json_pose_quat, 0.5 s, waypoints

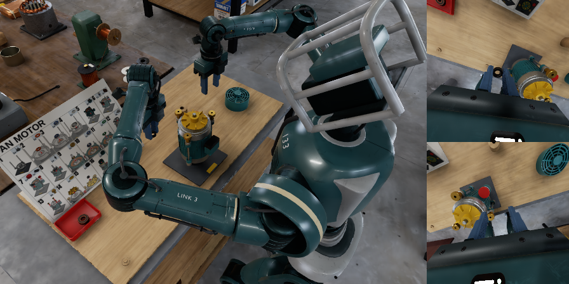R 473 -133 297, 1 0 -100, -12 -99 0, 46. L 506 122 271, 0 0 -100, 12 -99 0, 21. Base. Camera -4 547 979, 36 -54 -76, -81 -58 3
{"right": {"position": [0.473, -0.133, 0.297], "rotation": [0.001, -0.998, 0.060, -0.005], "gripper": 0.046}, "left": {"position": [0.506, 0.122, 0.271], "rotation": [0.001, -0.998, -0.062, -0.002], "gripper": 0.021}, "base": [0.000, 0.000, 0.000]}

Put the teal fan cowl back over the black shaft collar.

{"right": {"position": [0.487, -0.246, 0.241], "rotation": [-0.002, -0.993, 0.117, -0.005]}, "left": {"position": [0.472, 0.012, 0.295], "rotation": [-0.002, -1.000, -0.012, -0.003], "gripper": 0.000}}
